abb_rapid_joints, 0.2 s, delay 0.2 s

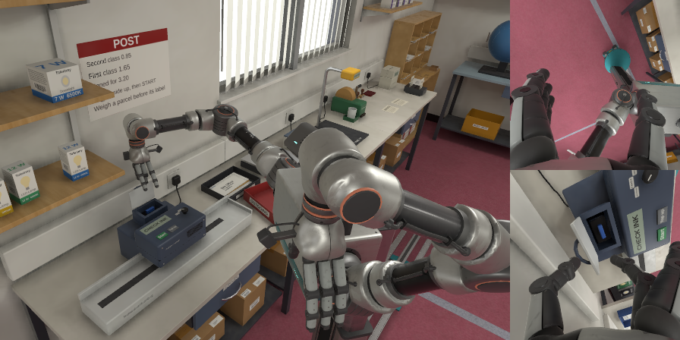R joints 119 68 -118 87 107 -90 -95, 561 -570 1192, -2 10 -99, -36 93 10, 45, tips 0 -32 145, 23 102 129, 0 31 147, -23 102 130. L joints 22 146 4 89 -33 115 -87, 265 405 1584, 0 0 -100, 0 -100 0, 126, tips 0 76 145, 23 -74 147, 0 -74 147, -23 -74 147. Torso joints 837. Base. Camera 491 822 2079, -24 -82 -52, -97 24 6
T_ROB_R: MoveAbsJ [119.3,67.8,-117.8,86.8,106.6,-89.7,-94.6], vmax, fine, tool0;
T_ROB_R: g_MoveTo 45.1;
T_ROB_R: Set_thumb [0.0,-31.6,145.4];
T_ROB_R: Set_index [23.0,102.3,129.2];
T_ROB_R: Set_middle [0.0,31.1,146.9];
T_ROB_R: Set_ring [-23.0,102.0,129.8];
T_ROB_L: MoveAbsJ [22.3,145.7,4.2,89.3,-32.9,115.2,-86.6], vmax, fine, tool0;
T_ROB_L: g_MoveTo 126.1;
T_ROB_L: Set_thumb [0.0,75.7,144.9];
T_ROB_L: Set_index [23.0,-74.1,146.5];
T_ROB_L: Set_middle [0.0,-74.1,146.5];
T_ROB_L: Set_ring [-23.0,-74.1,146.5];
Set_torso [836.7];
Set_base [0.0,0.0,0.0];

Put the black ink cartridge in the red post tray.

T_ROB_R: MoveAbsJ [122.1,75.2,-117.4,104.4,97.9,-86.8,-51.6], vmax, fine, tool0;
T_ROB_R: g_MoveTo 50.0;
T_ROB_R: Set_thumb [0.0,-34.7,145.3];
T_ROB_R: Set_index [23.0,102.4,129.4];
T_ROB_R: Set_middle [0.0,33.4,146.8];
T_ROB_R: Set_ring [-23.0,102.8,128.9];
T_ROB_L: MoveAbsJ [22.3,145.7,4.2,89.2,-33.0,115.2,-86.6], vmax, fine, tool0;
Set_base [0.1,0.1,0.0];
